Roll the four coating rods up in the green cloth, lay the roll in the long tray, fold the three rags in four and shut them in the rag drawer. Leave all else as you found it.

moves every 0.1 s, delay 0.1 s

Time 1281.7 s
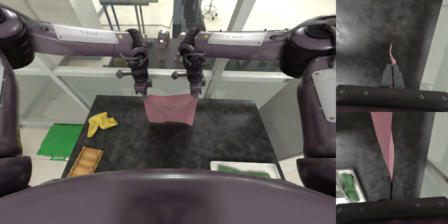C560 R534635352521598500503499600002e570541305 L468635352500600500504500600002e421532302 E500558

hold
hold
hold
hold
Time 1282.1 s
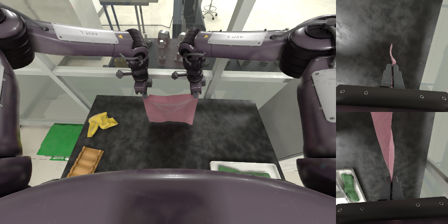C560 R534635352521598500503499600002e570541305 L468635352500600500504500600002e421532302 E500558

hold
hold
R500501490500500501500e502497499 L500501489
R500503480500500502500e507493497 L500503479
R500507470500499502500e510489495 L500507470
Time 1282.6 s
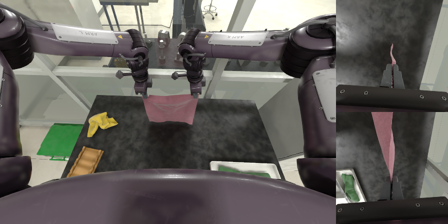C560 R534635350520598500504499600002e571540304 L468636350500600500504500600002e420532301 E500558

R501512463500500503500e513494495 L500511464
R501518462500500503500e515504496 L500517464
R501523466 L500523466
R500527470499500502500 L500527470
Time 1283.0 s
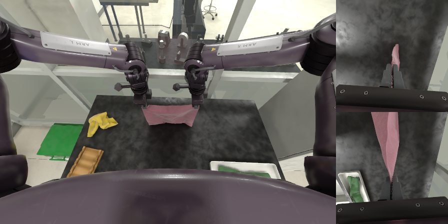C560 R534641336517599501503499600002e578537302 L468641336500600500504500600002e414534300 E500558

R500529473 L500529473
R500531474 L500531474
R500531474500500501500 L500531474
R500531473 L500531473e496528502
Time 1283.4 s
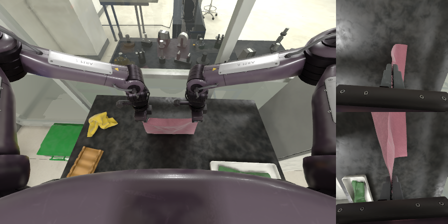C560 R534654324515599500504500600002e581545302 L468654324500600500503500600002e412541300 E500558

R500531473500499502500 L500531472e492537500
R500531472e502523499 L499531472e493537497
R500530472500500502500 L499531471
R500527470 L500527470
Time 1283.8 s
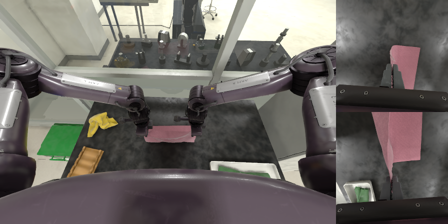C560 R534668312513599500503500600002e583554302 L468669312500600500504500600002e409555300 E500558

R500523468500500502500e505524495 L501522469
R500517465e511525492 L500517465
R500511463500500502500e510518492 L500511463e493521493
R501506468500500502500e506509495 L500506468e492520492
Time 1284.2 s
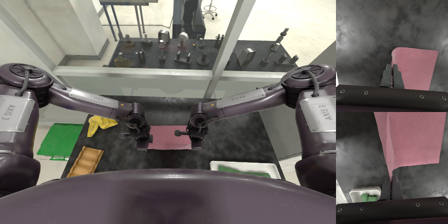C560 R534679298510599500503500600002e586565300 L468679298500600500504500600002e409563300 E500558

R500502476 L499502476e497510496
R499500488 L499500488
R500500496 L500500496
hold
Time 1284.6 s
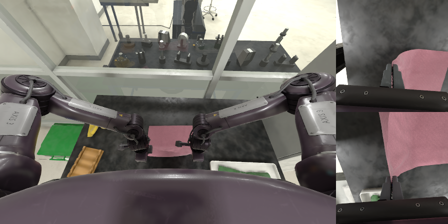C560 R534681289509600500503500600002e587568299 L468681289500600500504500600002e407569298 E500558

hold
R500499499
hold
hold
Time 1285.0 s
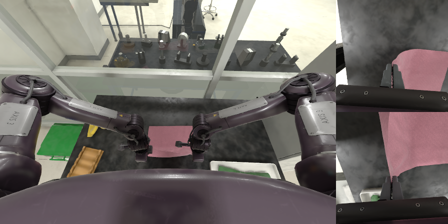C560 R534681288509600500503500600002e587568299 L468681288500600500504500600002e407569298 E500558

hold
hold
R500500503 L500500503500499500500
R501500507 L500499507500497500500
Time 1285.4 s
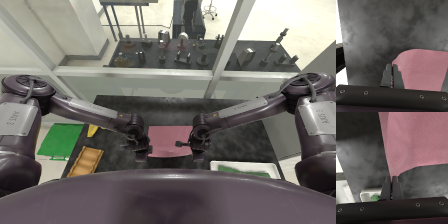C560 R534681289509600500503500600002e587568299 L468681288500600500503500600002e407569298 E500558

R501499513499500501500 L500499513499494499500
R501499519498499501500 L500500519498491499500
R501500524497499500500 L500500525497489499500
R501501526497500500500 L500501528497488499500
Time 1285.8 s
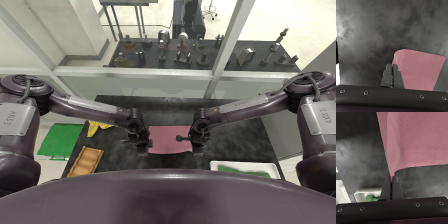C560 R534681296508600497503502600002e588566299 L468681296501600497492503600002e406568298 E500558

R502503527498500501500 L500504529498489499500
R502506527498499501500 L500507527498489499500
R501509527498499501500 L501509527498489499500
R501511526498500500500e485504506 L500511526498489499500
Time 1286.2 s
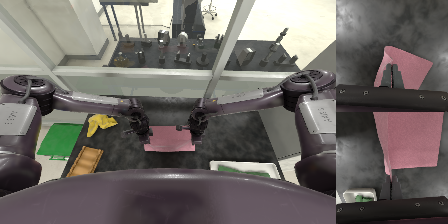C560 R535683308507600493502506600002e586566299 L468683309504600494475507597002e407569298 E500558

R501512525498500500500e484505506 L500512526498489499500
R501512525498499501500e487512503 L500512526499489499500
R502514525498499501500e487517501 L500514525498489499500
R502516523498500500500e482517502 L500515524498488499500
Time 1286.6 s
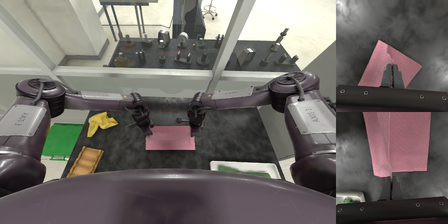C560 R536689320506599490501510599002e581569301 L468689321506599491459511591002e412573298 E500558

R502517523498500500500 L500516524498488499500
R502517522498500501500 L500517523498489499500
R502518521497500501500 L500519521498488499500
R502519520497499500500 L500519520498487499500
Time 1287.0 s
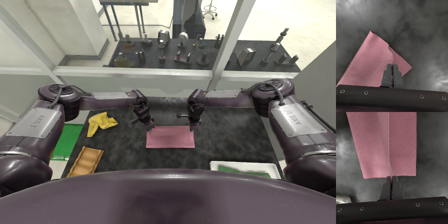C560 R537697331505599486501514599002e573576302 L468697332510599489444515581002e419579299 E500558

R501518517 L500518518499490499500
R501515514499500500500 L500516515499493500500
R501511509 L500511509500496500500
R500506504 L500505504
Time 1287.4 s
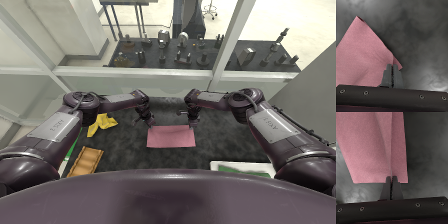C560 R537705338505598482501518598002e559584300 L468705339512598487433518572002e430586299 E500558

R501502500 L500502500
hold
hold
hold
L499499499
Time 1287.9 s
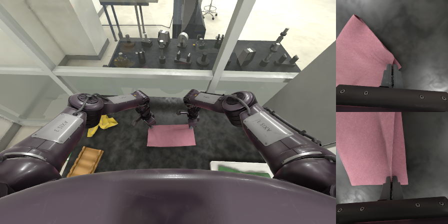C560 R537706340505598483501517598002e555587300 L468706340512599488433517572002e433588298 E500558

hold
R501498497
hold
hold
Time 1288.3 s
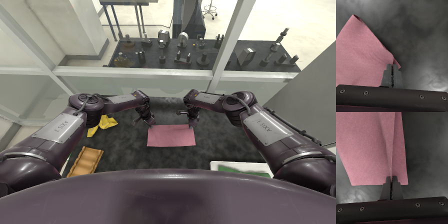C560 R537706339505598483501517598002e555587300 L468706341512599488433517572002e433588298 E500558

hold
R501498497500500500540 L500498498500500500540
R501498497500500500540 L500498498500500500540
R501499498500500500540 L500499498500500500540
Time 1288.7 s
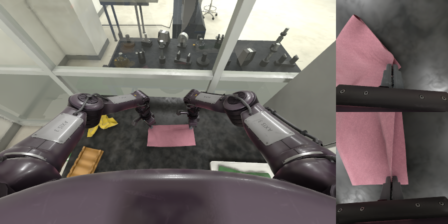C560 R537706339505598483501517598002e556586300 L468706340512598488433517572002e433588298 E500558

R501499498500500500540 L499499498500500500540
R501498498500500500540 L499499498500500500540
R500498498 L500498499500500500531
hold
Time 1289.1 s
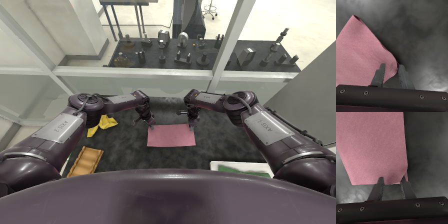C560 R537706339505598483501517598046e556586300 L468706341512598488433517572042e433588298 E500558

L500499498
hold
hold
hold
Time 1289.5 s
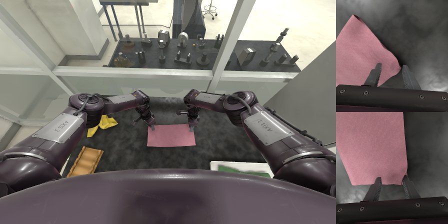C560 R537706339505598483501517598046e555587300 L468706341512598488433517572045e433588298 E500558

hold
hold
hold
L499499497
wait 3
R501494498 L500494499
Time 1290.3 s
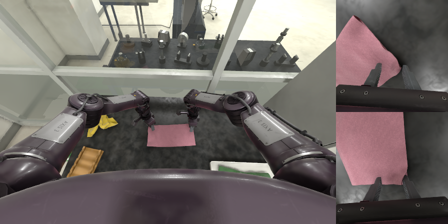C560 R537706339505598483501517598046e555587300 L468706340512598488433517572045e432588298 E500558

R501488499 L499488499
R501481500 L498481500
R500477499501501500503 L497477500500499501500
R500479498503507500500 L492479499502493503500
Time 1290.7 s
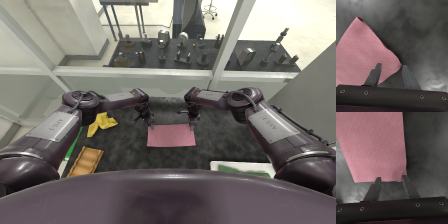C560 R537702340505598483501517598046e559583301 L467702341512598488433517572045e429585299 E500558

R498484495505513501506e527494498 L487483497503488504500
R496487492507516501500 L481486497503486505500
R494489490507516501503 L477488496503486506500
R493492489506516501500 L475490496504486505500
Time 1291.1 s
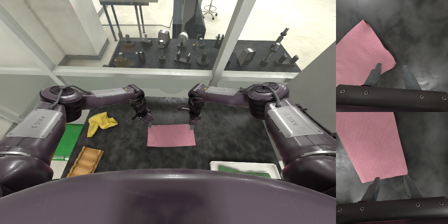C560 R536694338502599490517510598052e572578301 L462694340508599493422511561045e418580299 E500558

R493494489506516500500 L474492495504485505500
R493496489505516500500 L475493495503485504500
R493498490504516501504 L477492494501485503500
R494500490502517500500 L478493493500484502500
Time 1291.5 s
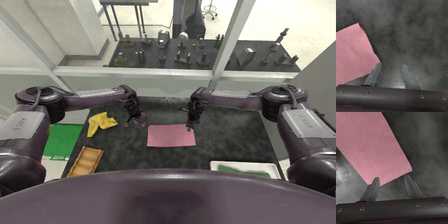C560 R533691334500600498541501591055e581578298 L451690339501600500409501542045e408577295 E500558

R494500490500517500500 L480493493500483501500
R493499490500517500500 L480494492500483500500
R493499490500517500504 L480494492500483500500
R493499490500517500500 L479494491500483500500
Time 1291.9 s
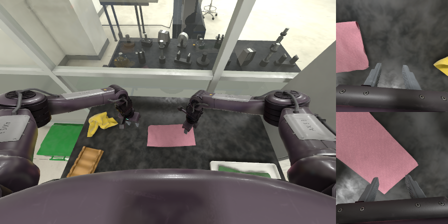C560 R530691330500600500564500577059e583581296 L441688336500600500402500518045e400576290 E500558

R493500490500517500500e497504499 L480495491500483500500
R493500491500515500500 L482496491500485500500
R494499493500513500500 L485497492500487500500
R496499495500509500500 L490498495500491500500
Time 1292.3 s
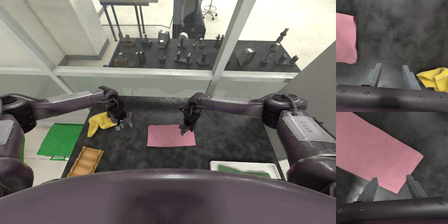C560 R527692327500600500581500558063e582584295 L432686333500600500400500492045e393575285 E500558

R498499497500505501500 L495498496500495500500
R500500498
L500499499
R501499499500500500500
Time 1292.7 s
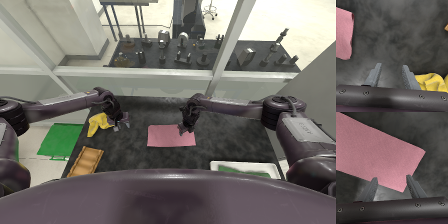C560 R525692325500600500586500550063e583585295 L429685331500600500402500483045e390575283 E500558

hold
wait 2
R500500499
R501500500
R501500500
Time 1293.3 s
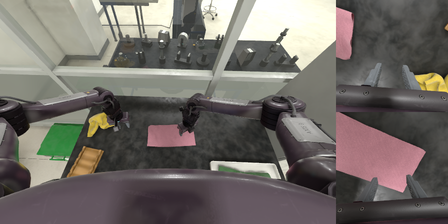C560 R525692326500600500586500550063e582585295 L429685332500600500401500483045e390575283 E500558

L501499499
hold
L501499499
R499500498500501500500
R496501498500503500500
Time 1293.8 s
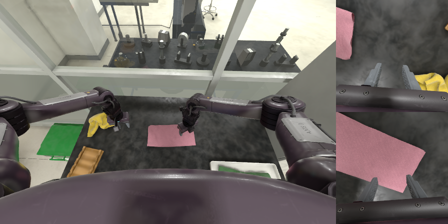C560 R525692326500600500587500550063e582585295 L429685332500600500401500483045e390575283 E500558

R491502497500506500500
R485505496500510500500
R480508496500514500497
R476511495500516500500
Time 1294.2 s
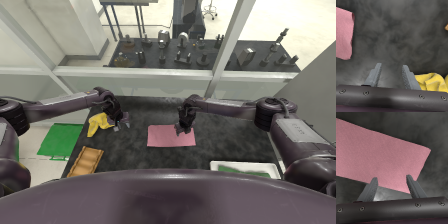C560 R520694325500600500592500539063e579587295 L429685332500600500401500483045e390575283 E500558

R473513495501517500500
R470515495501518500500
R473516497500517500500
R480517497500514500500e473510498
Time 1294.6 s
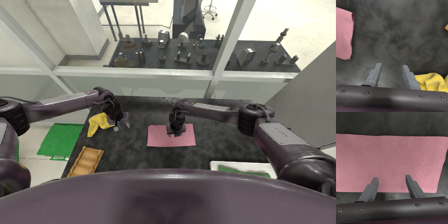C560 R507700323500600500599500513060e568594294 L429685332500600500401500483045e390575283 E500558

R489515498501509500500
R497511499
R501507499
R502503499500500501500
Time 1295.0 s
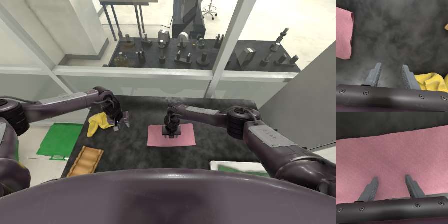C560 R503706323501600500600499502060e560598293 L429685332500600500401500483045e391575283 E500558

hold
hold
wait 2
R501500499
R501501499
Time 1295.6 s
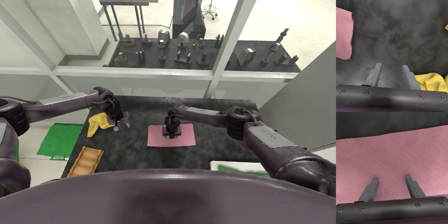C560 R503707323500600500600500502060e560598292 L429685332500600500401500483045e391575283 E500558

R501502499
R501502499
R501502499
hold
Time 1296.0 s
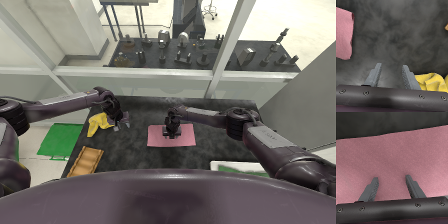C560 R503708323500600500600500502060e559599292 L429685332500600500401500483045e391575283 E500558

hold
R501500499500500500493
R501501499
hold
